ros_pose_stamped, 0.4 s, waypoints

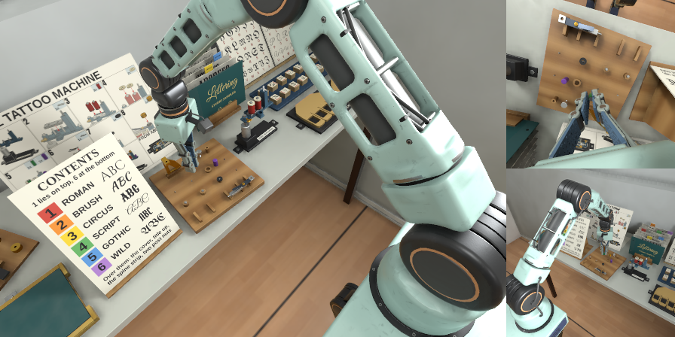R 597 18 68, 1 0 -100, -48 88 0, 9. Base. Camera 78 279 682, 48 -44 -76, -72 -69 -5
pose: {position: {x: 0.5974, y: 0.0181, z: 0.0676}, orientation: {x: -0.245, y: 0.969, z: -0.001, w: 0.003}}
gripper: {position: 0.0089}
base: {forward: 0.0000, left: 0.0000, turn_left: 0.000}

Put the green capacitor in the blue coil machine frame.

pose: {position: {x: 0.5780, y: -0.1091, z: 0.1646}, orientation: {x: -0.117, y: 0.993, z: 0.002, w: 0.005}}
gripper: {position: 0.0000}
base: {forward: -0.0001, left: 0.0000, turn_left: 0.000}
